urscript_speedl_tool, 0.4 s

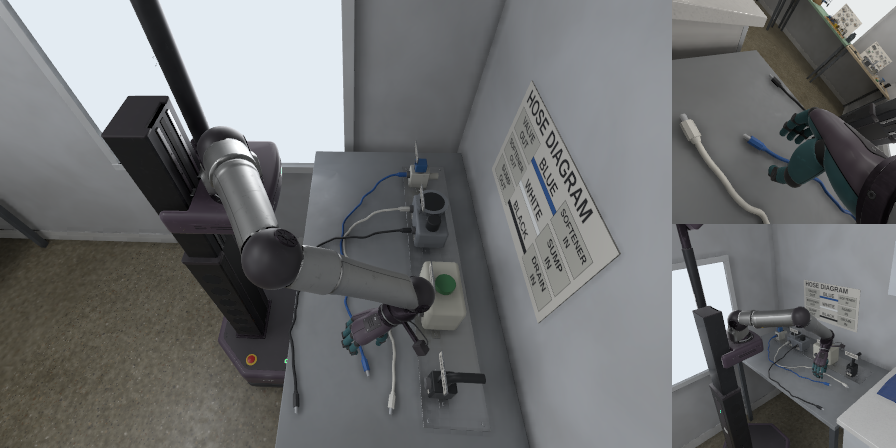R 47 907 283, 0 100 0, -96 0 -27, 51, tips 15 14 124, 21 79 125, 4 80 125, -12 80 121, -28 81 109. Base. Camera 975, -3 80 60, 100 4 0

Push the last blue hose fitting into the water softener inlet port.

speedl(in_tool([0.023, 0.011, 0.017, 0.00, 0.01, 0.04]), a=5)
rq_move(121)
set_thumb([0.000, 0.000, 0.000])
set_index([0.000, 0.000, 0.000])
set_middle([0.000, 0.000, 0.000])
set_ring([0.000, 0.000, 0.000])
set_little([0.000, 0.000, 0.000])
set_base([0.000, 0.000, 0.000])
